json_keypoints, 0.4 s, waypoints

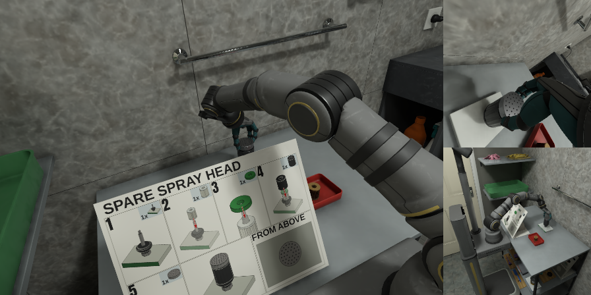R 627 37 128, 0 0 -100, 37 -93 0, 46, tips 14 11 104, 19 69 105, 4 69 105. Base. Camera 4 336 575, 79 -28 -55, -40 -91 -10
{"arm": {"points": [627.1, 37.3, 247.7, 614.5, 67.6, 127.6, 638.9, 6.1, 127.7], "thumb": [13.6, 10.8, 104.4], "index": [18.6, 69.4, 105.3], "middle": [3.8, 69.5, 105.4]}, "base": [0.0, 0.0, 0.000]}

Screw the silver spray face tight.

{"arm": {"points": [625.9, 36.6, 250.2, 612.7, 68.4, 130.3, 638.9, 5.2, 130.1], "thumb": [13.7, 9.1, 104.3], "index": [18.6, 71.0, 105.0], "middle": [4.0, 70.9, 105.5]}, "base": [0.1, 0.1, 0.000]}
